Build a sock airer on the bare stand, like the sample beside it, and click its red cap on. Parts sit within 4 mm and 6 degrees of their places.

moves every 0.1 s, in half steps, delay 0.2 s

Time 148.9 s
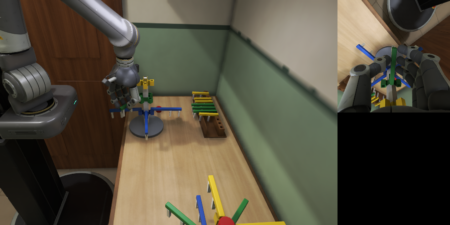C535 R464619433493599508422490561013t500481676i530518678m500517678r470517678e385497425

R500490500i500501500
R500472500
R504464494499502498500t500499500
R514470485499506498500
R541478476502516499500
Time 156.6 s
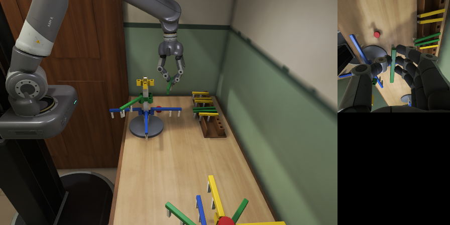C535 R509612482508599491596490473006t500484676i530514678m500513678r470513678e421509446

R474502483500524500500
hold
R499500498
hold
hold
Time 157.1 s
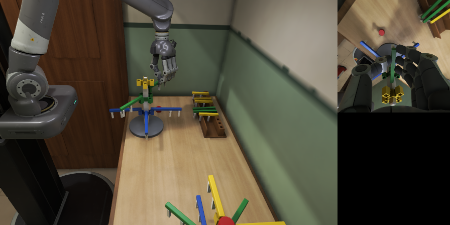C535 R499611478503599489578490438006t500484676i530514678m500513678r470513678e415506445

R500504500498500501500
R500510500
R498516501497498499500
R498520501
R500522500500500500500
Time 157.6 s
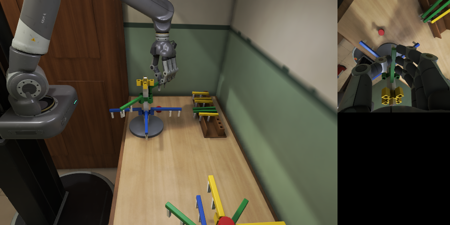C535 R499613478503599488578490438006t500484676i530514678m500513678r470513678e415506445

R500524500
R500518500
hold
hold
Rt500521490m500488495
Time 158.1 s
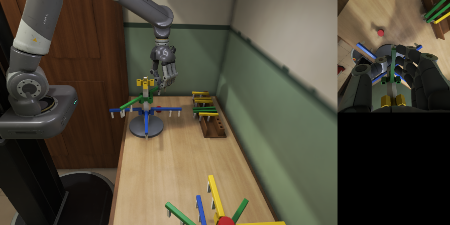C535 R499618478503599487578489439006t500484676i530514678m500513678r470513678e417507446

Rt500510496i500495498m500494498r500494498
Rt500499500i500501500m500501500r500501500
Rt500498500i500502500m500502500r500502500
Rt500497500i500503500m500503500r500503500
Rt500497500i500503500m500503500r500504500
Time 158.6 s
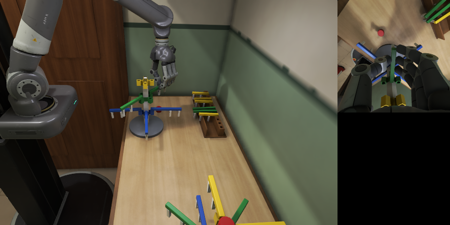C535 R499618478503599487578489439009t500482676i530515678m500514678r470514678e417507446

Rt500496500i500504500m500505500r500504500
Rm500504500r500504500
hold
hold
hold
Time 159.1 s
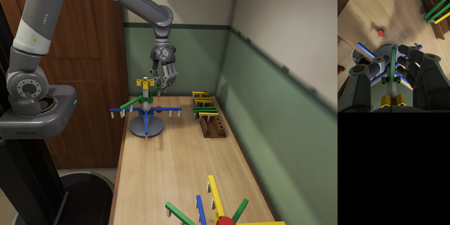C535 R499618478503599487578489439019t500478676i530519678m500520678r470520678e417507446

R499488498
R499470498
R508464491500492500500
R521472481500478500500
R538492469500454500500
R551510463501428502500
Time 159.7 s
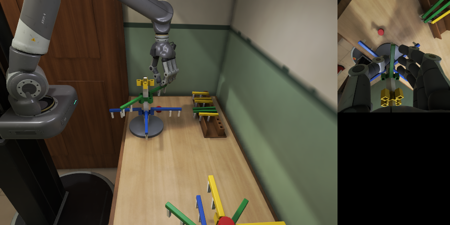C535 R500613477504599487580489441019t500477676i530520678m500520678r470520678e416506445

R560526464501414502500
R566534470503412501500
R569540480503410501500
R572546487500408500500e563532475
R573550499500408500500
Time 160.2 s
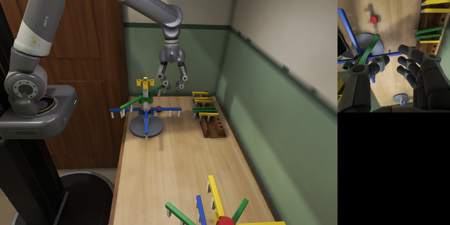C535 R514616468509599493600491502019t500477676i530520678m500520678r470520678e423509440

R571550511500408500500
R568552522500408500500
R565552532500408500500
R558554538500408500500
R551554542500408500500
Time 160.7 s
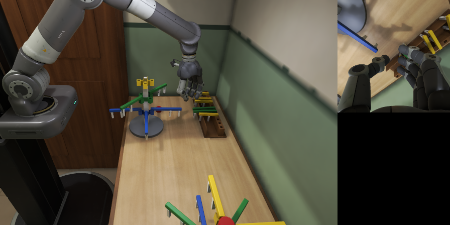C535 R533629469510600501562493578020t500477676i530520678m500520678r470520678e443521435

R540550540499426498500
R526542529499454498500
R512528519499478498500
R504512507
hold
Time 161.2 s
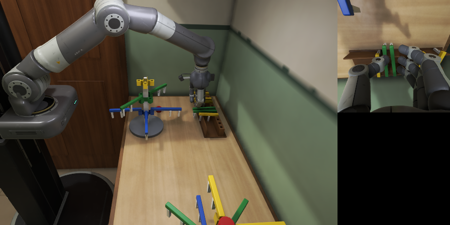C535 R546643479505600506496494600020t500477676i530520678m500520678r470520678e459539435

hold
hold
R515500501511494501500t500503499i500499500m500498500r500499500
R530502501521490501500t500510496i500495498m500495498r500495498
R526510496517492501500t500504498i500498499m500498499r500498499
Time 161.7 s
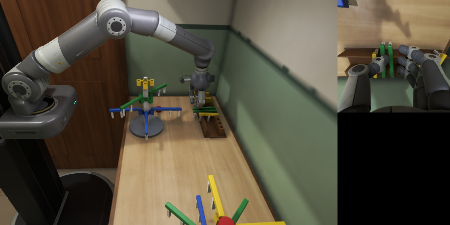C535 R547645480506600506493494600020t500477676i530520678m500520678r470520678e459540436

R510516499508496499500t500510496i500495498m500495498r500495498
R500510506t500498502i500500501m500500501r500500501
R498502507t500502500i500499500m500499500r500499500
R498500507t500507498i500496499m500496499r500496499
R497502509t500496502i500501501m500501501r500500501
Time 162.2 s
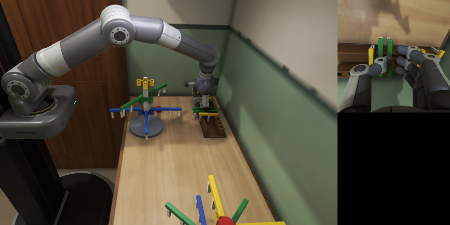C535 R551647481505598517487483598007t500485673i530516677m500516677r470516677e463545431

R497500511t500495502r500501501
R499498509
R499496504t500495502m500501500
R498494501500502500500t500496501
R491494497494508500500t500497501
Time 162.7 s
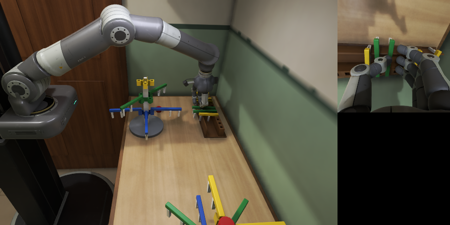C535 R550647483505598518487483598010t500483675i530517678m500517678r470516678e463545432

R484496497487516500500t500499500
R482500497487518498500t500501500
R485502499487516500500
R492500496492510501500
hold
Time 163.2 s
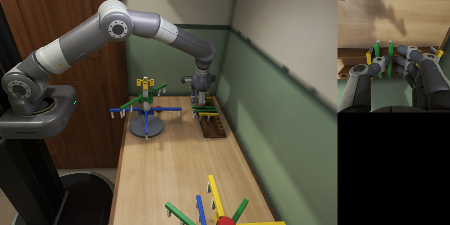C535 R547646483507599510497490599014t500480676i530517678m500517678r470517678e460541436

hold
hold
R498502501501500502500
R499506498500498506500
R501510497501498508500
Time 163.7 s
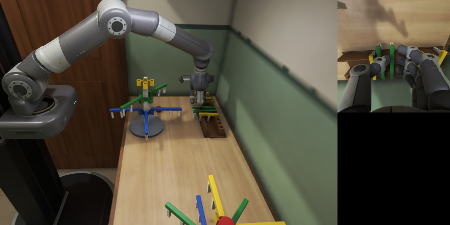C535 R547646482507600506501494600013t500481676i530517678m500517678r470517678e459540438

R502512499
R500512500
R499510498
R499510498498498501500
R499510498
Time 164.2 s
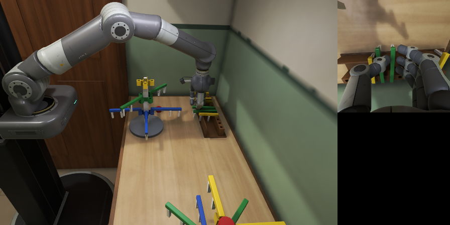C535 R546649482503600507501493600013t500481676i530517678m500517678r470517678e462544438

R500510500500500500500
hold
hold
hold
Rt500505500i500495500m500495500r500496500
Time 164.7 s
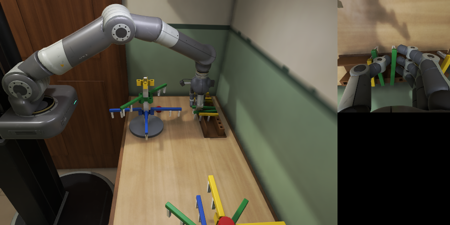C535 R546651482502600506500494600013t500481676i530517678m500517678r470517678e462545438

hold
Rt500505500i500495500r500496500
Rt500503498i500498499m500499499r500499499
Rt500508496i500496498m500497498r500497498
Rt500513494i500494497m500494497r500494497
R500496500500498500500t500514494i500493497
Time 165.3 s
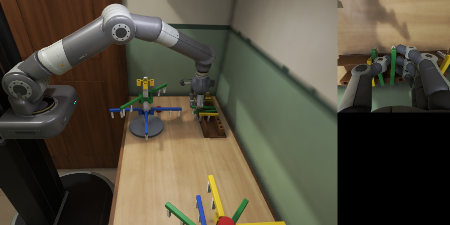C535 R546651482502600506500494600009t500483676i530514679m500515678r470515678e462545438

R499484496500494500500m500493498
R500470494500492500500r500494498
R501454496r500493498
R499448498
R500450500
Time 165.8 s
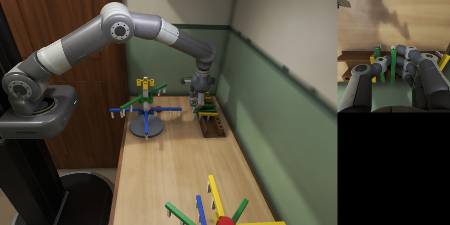C535 R546647481502600506496494600007t500484676i530514678m500514678r470515678e461544437

R500458500500500500500
R500476500
hold
hold
hold
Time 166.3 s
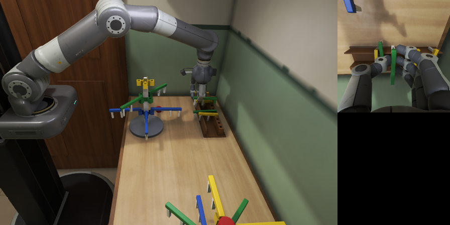C535 R546637481502600506496494600007t500484676i530514678m500514678r470514678e459539437

R493484492500516500500t500515493i500492497m500492497r500492497
R486470483500536500500t500521491i500489496m500489496r500489496
R479464475500560500500t500521490
R475470468500580500500t500521490m500488495r500488495
R472474465500592500500t500521490
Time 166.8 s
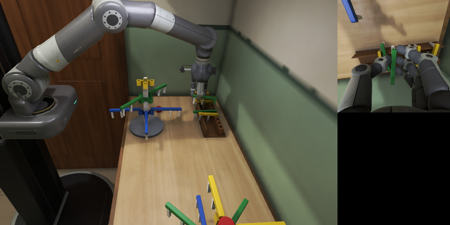C535 R544633479504600506515494599006t500484675i530514678m500514678r470514678e456536437

R469474464500594500500
R469476464500594500500
R469478462500596500500
R468478460500596500500
R466478460500594500500
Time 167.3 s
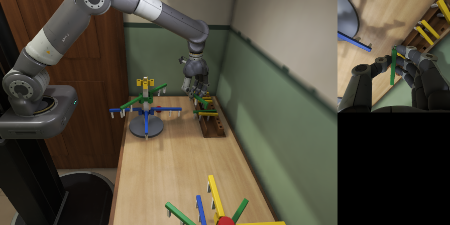C535 R537626469507600501585493552006t500484675i530514678m500514678r470514678e445523438

R466478459498594501500
R467480458498594501500
R466480460498594501500
R466480459498594501500
R466482459498594501500
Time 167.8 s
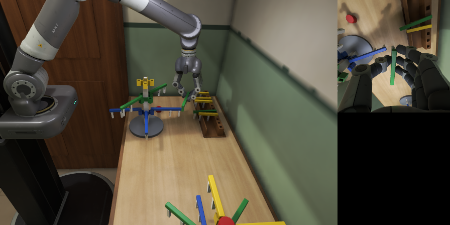C535 R527620457506600494593493464006t500484675i530514678m500514678r470514678e434515440

R466482460500596500500
R464482461500596500500
R464484461499594503500
R465486463499594503500
R466488467499594503500
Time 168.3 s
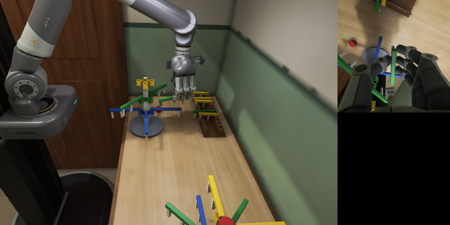C535 R517615446499600492529492405006t500484675i530514678m500514678r470514678e427511442

R465488469498592501500
R462490472498586501500
R463494483499566503500
R468500493501540502500
R483502499500518500500
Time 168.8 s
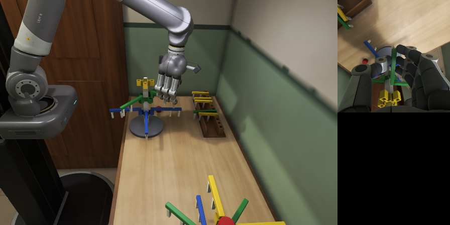C535 R507612438492600495447492415006t500484675i530514678m500514678r470514678e421508441

R496500499
hold
hold
R500506500497498503500
R498512501
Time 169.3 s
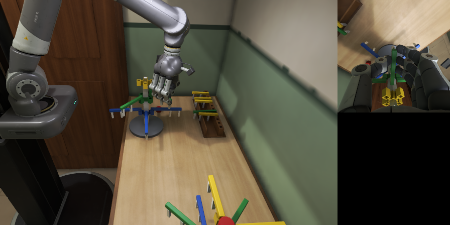C535 R504612437492600496437492423006t500484675i530514678m500514678r470514678e418506441

R501514502
R500512500498500501500
R500516500
R500520500
R500520500
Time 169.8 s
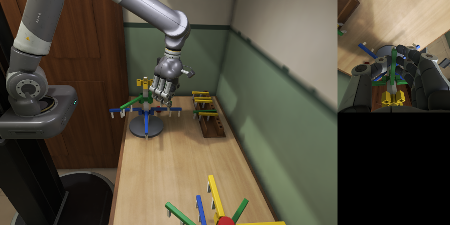C535 R504615437490599494438489423006t500484675i530514678m500514678r470514677e420507442

R500518500
R500510500
hold
hold
R500500500t500516493i500491496m500491496r500492497
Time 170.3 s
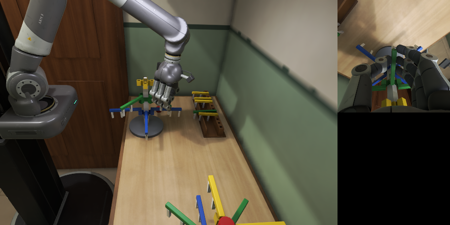C535 R504619438490599494438489422006t500484675i530514678m500514678r470514677e422508443

Rt500505498i500497499m500497499r500497499
Rt500499500i500501500m500501500r500501500
Rt500498500i500502500m500502500r500502500
Rt500497500i500503500m500503500r500503500
Rt500497500i500504500m500504500r500504500
Rt500497500
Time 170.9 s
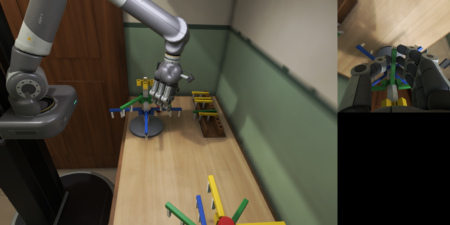C535 R504619438490599494438489423010t500482676i530516678m500516678r470516678e422508443

Ri500503500
Rt500498500
Rm500501500r500501500
R500496500
R500480500
R502464499500498500500
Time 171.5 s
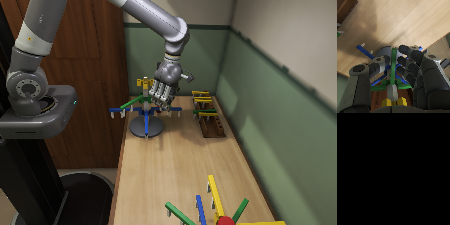C535 R504619438490599494438489423017t500478676i530520678m500519678r470519678e422508443

R515464499500484500500
R528472503502464499500
R537482511502440499500
R538488519500418500500
R538494528500408500500
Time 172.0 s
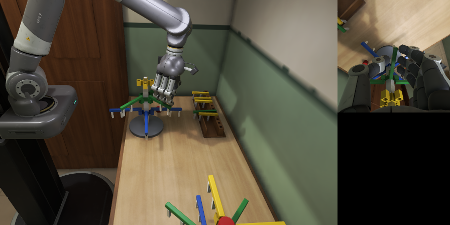C535 R507612438491599493449490415018t500478676i530520678m500520678r470520678e421508442

R540498531502406499500
R540504531503404501500
R538508534503404501500
R538514534500404500500
R539518536500404500500
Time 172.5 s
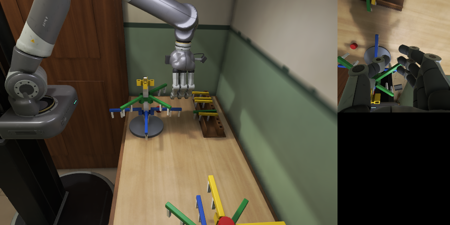C535 R518611445498599490531491405018t500478676i530520678m500520678r470520678e426511441

R539522536502406499500
R536528534501406502500
R536530534500404500500
R534532533500404500500
R533534531500406500500
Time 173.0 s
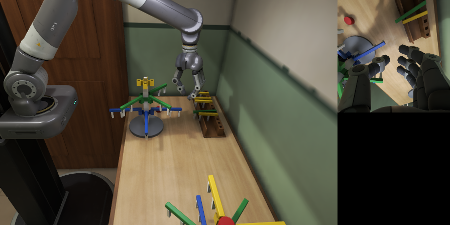C535 R529616455505600492594492466018t500478676i530520678m500520678r470520678e434515441

R533538531500406500500
R531542530500404500500
R528542529500404500500
R528542527500406500500
R527544525500406500500
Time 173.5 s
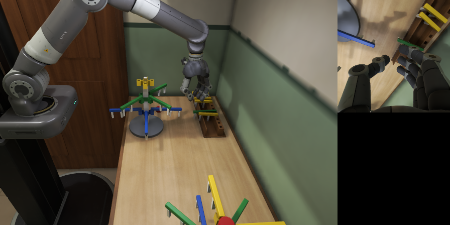C535 R538626464509600498584494554018t500478676i530520678m500520678r470520678e444523437

R524550524499406498500
R524550522499412498500
R518548517499434498500
R512542511499460498500
R504524505500482500500
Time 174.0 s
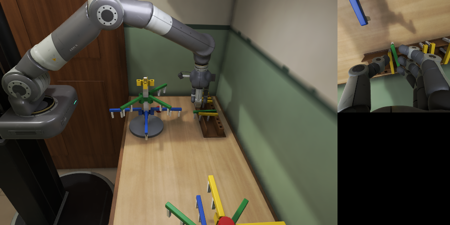C535 R545639471507600505511495599018t500478676i530520678m500520678r470520678e456534433

hold
hold
R500498500
R503498501502500499500t500503500i500497500m500497500r500497500
R516498505512500498500t500505498i500497499m500497499r500498499
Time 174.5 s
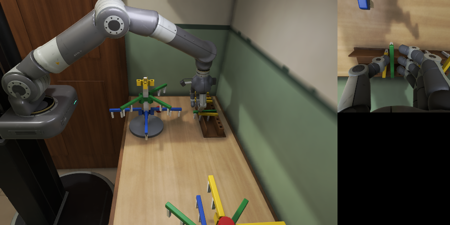C535 R547645473506600506492495600018t500478676i530520678m500520678r470520678e459539433

R528500508521502500500t500502500i500497500m500497500r500497500
R524508503516502499500t500506498i500496499m500496499r500497499
R511514501508500499500t500500501i500499500m500499500r500499501
R502508499t500505498i500497499m500498499r500498499
R500502494t500498501i500501500m500501500r500501500
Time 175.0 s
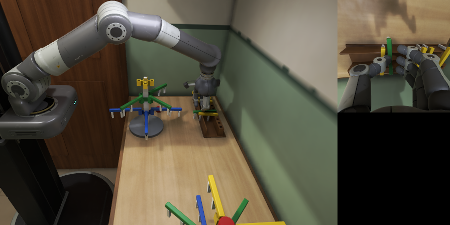C535 R551646474506598516493484598010t500482675i530516678m500516678r470517677e461542429

R499502492
R499500492m500502501r500501501
R499500492
R499500492t500498501
R498496494t500498501
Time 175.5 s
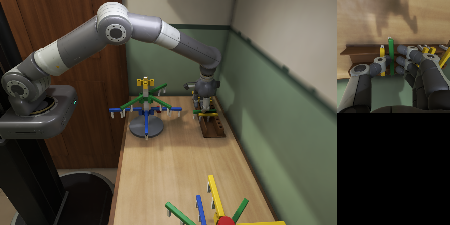C535 R551647473506598517493483598011t500482675i530516678m500517678r470517678e462542427

R497492499
R490494501494496500500
R482498502487492500500
R480502504485492499500
R482502504487494498500
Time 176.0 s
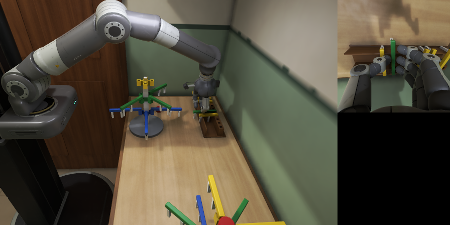C535 R550646472506599514491486599013t500481676i530517678m500517678r470517678e461541427

Rt500500499
R498498501498498501500
R499500498
hold
Rt500500501
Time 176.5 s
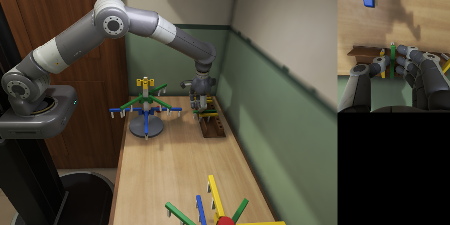C535 R547646472506600507486494599013t500481675i530517678m500517678r470517678e459538431

R499502504499506504500
R500506506498510507500
R502510506498508507500
R501512502
R499512503501504502500
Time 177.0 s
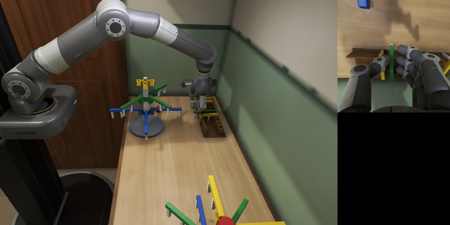C535 R547647473503600506491494599013t500480676i530517678m500517678r470517678e460540432

R500508506500506500500
R500508506
R497510505500504500500
R499510503
R500510500
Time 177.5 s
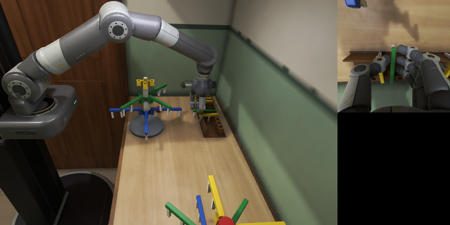C535 R547650474502600506495494600013t500481676i530517678m500517678r470517678e461543434

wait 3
Rt500499499
hold
R500500500t500505500i500496501m500495500r500495500
Rt500504500
Ri500495500m500495500r500495500
